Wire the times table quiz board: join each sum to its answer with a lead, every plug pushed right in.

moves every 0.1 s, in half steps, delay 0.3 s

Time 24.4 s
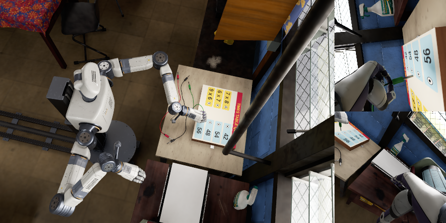C566 R463846315500600500597500477096t515488623i521606624m504606625r487607622l472604602e381834272 L570880413573551545440514579000t517464606i519447607m507456565r490459558l478459552e496838487

L501532504512512498500
L502522502508506499500
L500512500
L500504498502502500500
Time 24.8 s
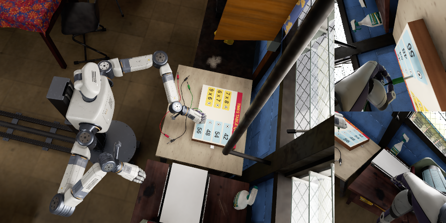C566 R463846315500600500597500477096t515488623i521606624m504606625r487607622l472604602e382834272 L571887414580542542453503588000t517464606i519447607m507456565r490459558l478459552e495840490

L500500500e500494500
Le500494500
hold
hold
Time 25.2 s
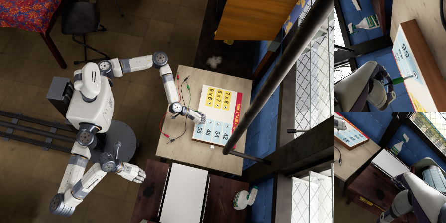C566 R463846315500600500597500477096t515488623i521606624m504606625r487607622l472604602e382834272 L571890415581541541454500589000t517464606i519447607m507456565r490459558l478459552e495841490

hold
L500504498
L501508496
L501510496
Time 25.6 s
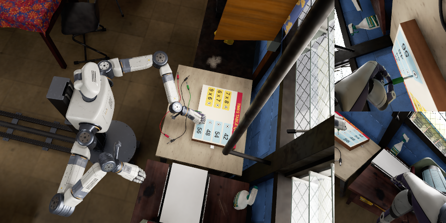C566 R463846315500600500597500477096t515488623i521606624m504606625r487607622l472604602e381834272 L571889415581541541455500589000t517464606i519447607m507456565r490459558l478459552e495840490

L500508498
L500508500
L500510502
L499512504500500502500
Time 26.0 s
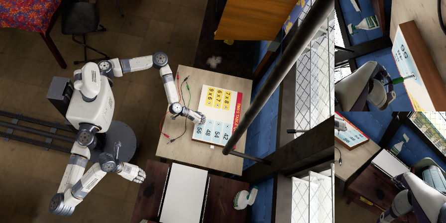C566 R463846315500600500597500477096t515488623i521606624m504606625r487607622l472604602e381834272 L572891414581541541455500589000t517464606i519447607m507456565r490459558l478459552e495841489

L501512506499500504500
L501512506497500506500
L501514506497500506500
L499518504497500506500
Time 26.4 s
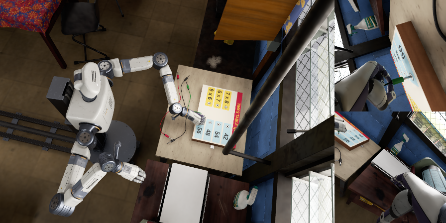C566 R463846315500600500597500477096t515488623i521606624m504606625r487607622l472604602e381834272 L571893414581542541455500589000t517464606i519447607m507456565r490459558l478459552e495842489

L500522502t501496499r500499500
L500522500i501504498m500499499r500498499
L500518498t501495498i501505497r500499499l500499499e501506496
Lt501494498i501506497m500499498r500499498e501502496
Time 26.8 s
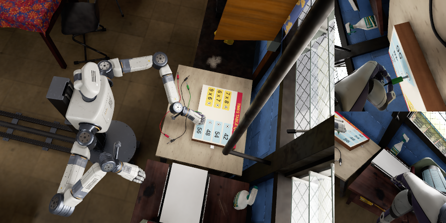C566 R463846315500600500597500477096t515488623i521606624m504606625r487607622l472604602e381834272 L571895415579545540455500589000t517464605i519447607m507456565r490459558l478459552e495843490

Re508506499 L498512500
Lt502493497i501507496
hold
hold
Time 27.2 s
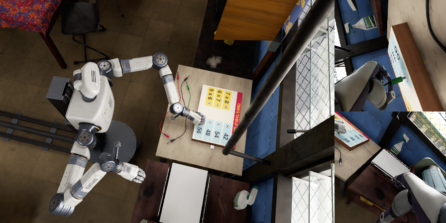C566 R463846315500600500597500477096t515488623i521606624m504606625r487607622l472604602e381834272 L572897415579545540454501589000t516463605i519447607m507455564r490457557l478458552e495844490

L498518500
L498526500
L498532500e501510492
L498538500
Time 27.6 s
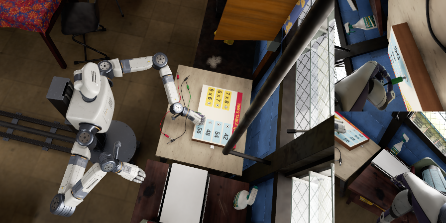C566 R463846315500600500597500477096t515488623i521606624m504606625r487607622l472604602e382835272 L572897415579545540454501589000t516463605i519448607m507455563r490457556l478458551e495844490

L498538500
hold
hold
L494514497
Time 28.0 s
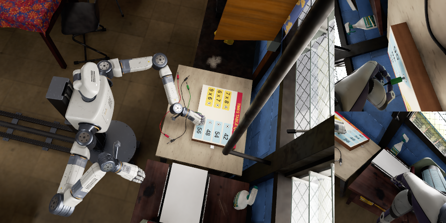C566 R462846315500600500597500477096t515488623i521606624m504606625r487607622l472604602e382834272 L572897415580545540454502589000t516463605i519448607m507455563r490457556l478458551e495845489

L496506497
L496498497
L496498497
L496498497
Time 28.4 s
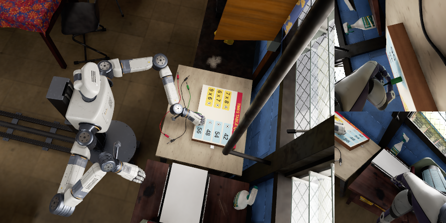C566 R463846315500600500597500477096t515488623i521606624m504606625r487607622l472604602e382834272 L572900416579545540454501589000t516463605i519448607m507455563r490457556l478458551e495846489

hold
hold
hold
Li501506497
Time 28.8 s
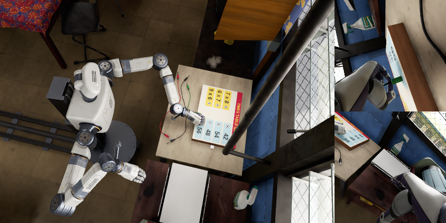C566 R463846315500600500597500477096t515488623i521606624m504606625r487607622l472604602e382834272 L572900416579546540454500589000t517463605i519448607m507455563r490457556l478458551e495845489

Lt501498499i500501499m500500502r500501502l501501502
Lt500503500i499494500m500501505r500501503l500501503
Lt500506502i499490500m500501506r500502508l500502504
Lt500506502i499490500m499501508r500501505l500501503
Lt500504501i499495501
Lt500501499m500501504r500500502l500500502
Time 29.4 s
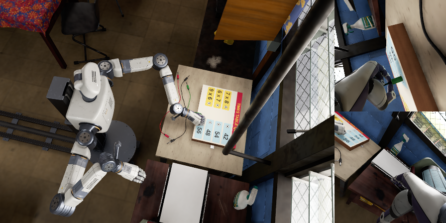C566 R463846315500600500597500477096t515488623i521606624m504606625r487607622l472604602e382834272 L572899416579546540454500589000t517464606i519446607m507455565r490458558l478459553e495845489

Lm500500502
Lr500500502
L500498500r500500502l501500502
L500496500
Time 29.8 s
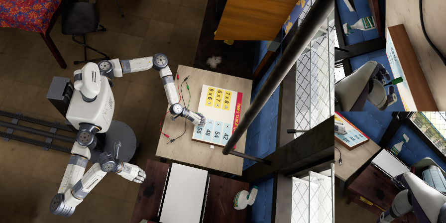C566 R463846315500600500597500477096t515488623i521606624m504606625r487607622l472604602e382834272 L571899415579546540455500589007t517469607i518437608m506457573r490459564l478460557e495845489

L500496500
L498494500l500501501
L492490497498498502500
L487484494496496501500
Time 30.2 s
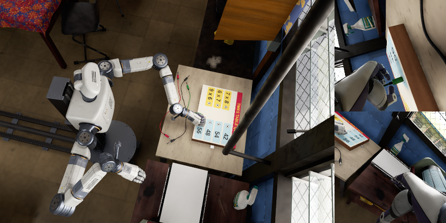C566 R463846315500600500597500477096t515488623i521606624m504606625r487607622l472604602e382834272 L571899415579546540455500589007t517469606i518437608m506457574r490459566l479460559e495845489

L480476489493492505500
L474466486491490507500
L469454481486486510500e503474492
L466446482482482511500e503472492
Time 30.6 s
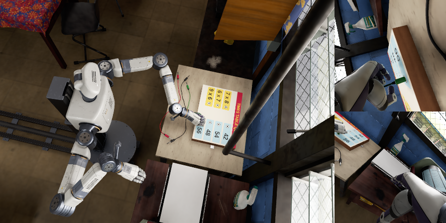C566 R463846315500600500597500477096t515488623i521606624m504606625r487607622l472604602e382834272 L570897414578547541453501588007t517469606i518437608m506457574r490459566l478461560e495844490

L464440484477478514500e505472493
Re498498502 L460440495475476516500e500474502
L453442513477476516500
L448448534477476514500
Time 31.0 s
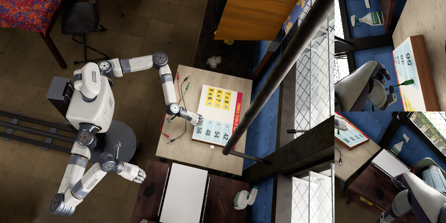C566 R463847315500600500597500477096t515488623i521606624m504606625r487607622l472604602e382834272 L563888411570557543444507582007t517469606i518437608m506457574r490459566l478461560e496840488

L440456555477478514500
L436462570477478514500
L432464580479478515500e467486578
L429464584479478515500e461484579
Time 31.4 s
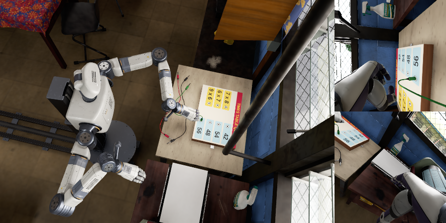C566 R463847315500600500597500477096t515488623i521606624m504606625r487607622l472604602e381834272 L553877415556571543430513570007t517469606i518437608m506457574r490459566l478461560e495835492

L429464584479478515500e454482582
L429464584480478513500
L429464586479478515500
L431466584479478515500
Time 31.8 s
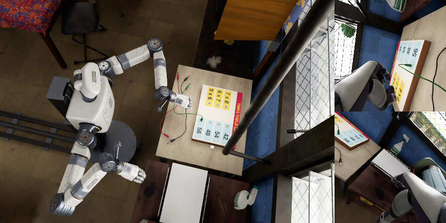C566 R463846315500600500597500477096t515488623i521606624m504606625r487607622l472604602e381834272 L539870430543582538420516557007t517469606i518437608m506457574r490459566l478461560e488833507

L431466586479478515500
L431466584479480515500
L429466584479478515500
L429464584479478515500
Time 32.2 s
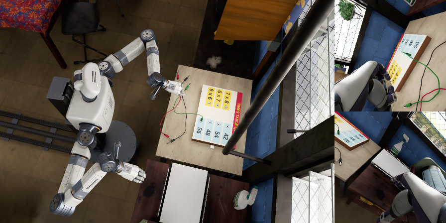C566 R463846315500600500597500477096t515488623i521606624m504606625r487607622l472604602e382834272 L524863447530590531411515542007t517469606i518437608m506457574r490459566l478461560e477831523

L429466584479478515500
L431466586479478515500
L431466586479478515500
L432468582479480515500
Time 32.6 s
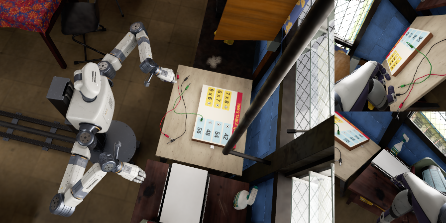C566 R463846315500600500597500477096t515488623i521606624m504606625r487607622l472604602e382834272 L509857463517596521404511527007t517469606i518437608m506457574r490459566l478461560e461831537

L437470577480482513500
L444474568484484512500
L457480552488486510500
L472486534491492507500
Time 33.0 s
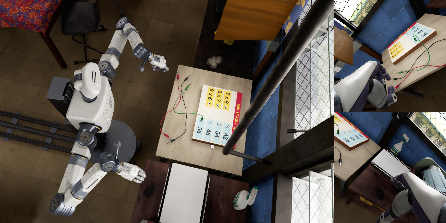C566 R463846315500600500597500477096t515488623i521606624m504606625r487607622l472604602e382834272 L495850479506599508401505512007t517469606i518437608m506457574r490459566l478461560e438833548

L487492516495496503500
hold
hold
hold
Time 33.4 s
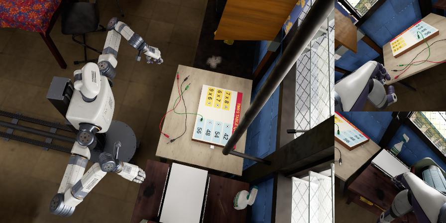C566 R463846315500600500597500477096t515488623i521606624m504606625r487607622l472604602e382834272 L487847488501600500400501504007t517469606i518437608m506457574r490459566l478461560e423837551

B500500504
B500500513
B500500525
B500500537
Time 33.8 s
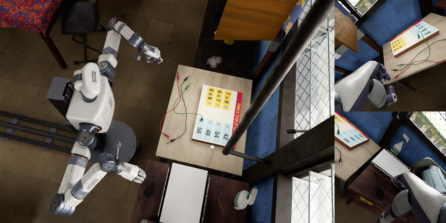C566 R463846315500600500597500477096t515488623i521606624m504606625r487607622l472604602e382834272 L487846488500600500400500503007t517469606i518437608m506457574r490459566l478461560e422837551

B500500547
B500500557
B500500565
B500500572
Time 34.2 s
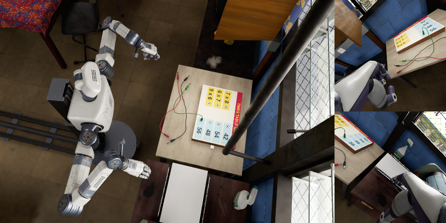C566 R471846321500600500599500485096t515488623i521606624m504606625r487607622l472604602e391834272 L480846496500600500400500495007t517469606i518437608m506457574r490459566l478461560e413837553

B500500576
B500500580
B500500582
B500500582
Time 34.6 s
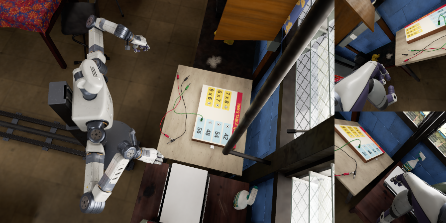C566 R487846339500600500600500504096t515488623i521606624m504606625r487607622l472604602e417834275 L463846512500600500403500476007t517469606i518437608m506457574r490459566l478461560e387837556

B500500581
B500500577
B500500571
B500500565
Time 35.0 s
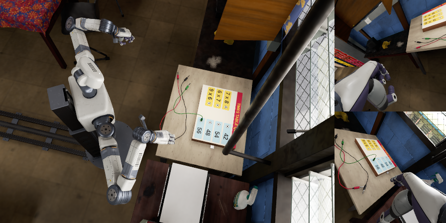C566 R502846364500600500596500528096t515488623i521606624m504606625r487607622l472604602e448834285 L437846527500600500411500454007t517469606i518437608m506457574r490459566l478461560e354837551

B500500557
B500500546
B500500536
B500500526
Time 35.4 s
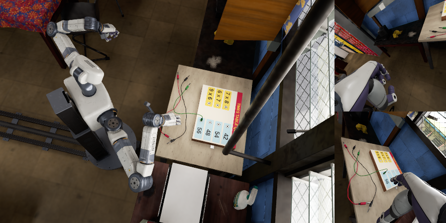C566 R509846386500600500589500545096t515488623i521606624m504606625r487607622l472604602e474834301 L416846534500600500421500438007t517469606i518437608m506457574r490459566l478461560e326837541

B500500514
hold
hold
hold
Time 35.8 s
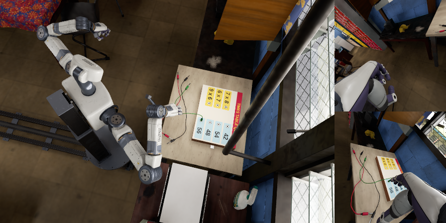C566 R511846400500600500584500555096t515488623i521606624m504606625r487607622l472604602e487834311 L401846536500600500429500430007t517469606i518437608m506457574r490459566l478461560e312837533

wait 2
Rm500499500
Ri498500500m500485500r500492501l500499501
Ri496500500m500453485r500462496l502480507
Ri495500500m501445465r502437471l505448498
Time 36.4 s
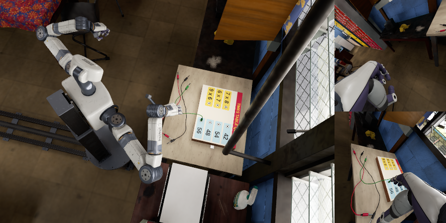C566 R511846401500600500583500555096t515488623i521606624m504606625r487607622l472604602e487834312 L401846536500600500429500429007t517469606i518437608m506457574r490459566l478461560e311837533

Rm502459453r502447450l507438471
Ri498500500m502483464r502474452l505459452
Rm501495483r501496473l502486462
Rm501498495l500500483
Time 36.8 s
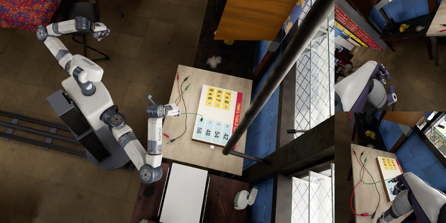C566 R511846401500600500583500555076t515488623i517605624m505553601r488553606l475565607e487834312 L401846536500600500429500429007t517469606i518437608m506457574r490459566l478461560e311837533

hold
R503506508500504500500t500511501i500489501r500500499l501501498
R508514519503508501500r500500499
R514528536504516499500t500513500i500487500
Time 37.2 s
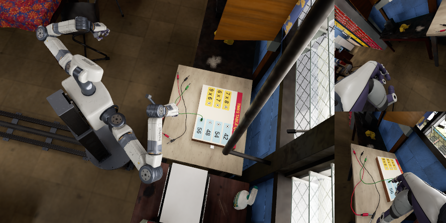C566 R511846401500600500583500555072t515488623i515605624m506544575r490540567l478538562e487834312 L401846536500600500429500429007t517469606i518437608m506457574r490459566l478461560e311837533

R522538550507524500500t500510496i499487489l500500499
R528550563509530499500t500512490i500486484
R532556570509536499500t501512484i501489485
R532562577511538498500t501510486i502490492
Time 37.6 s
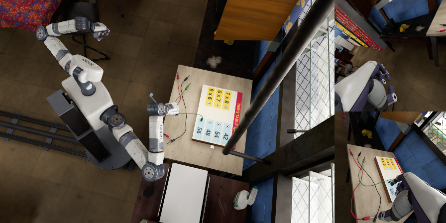C566 R513850405500600502587499548051t515501624i515591625m507543575r490540566l479539560e491835314 L401846536500600500429500429007t517469606i518437608m506457574r490459566l478461560e311837533

R532560577511538498500t501511491i502490497
R532562577511538498500t500510497i501489499
R532562577511538498500t501512499i500495500
R532562580511538498500i500495500
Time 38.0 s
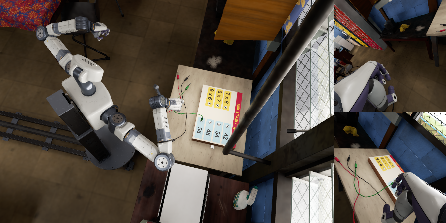C566 R520861420502600509597496526027t517516608i517574608m507543575r490540566l479539560e505840329 L401846536500600500429500429007t517469606i518437608m506457574r490459566l478461560e311837533

R532562580511538498500i501496500e536532597
R532560580511538498500t500501500i500499500e530510588
R532560577511538498500t500499499i501495498m500500499r500500499l500500499e525492584
R532560577512538499500t500501500i500499500m499500500r500500499l501500500e522482587
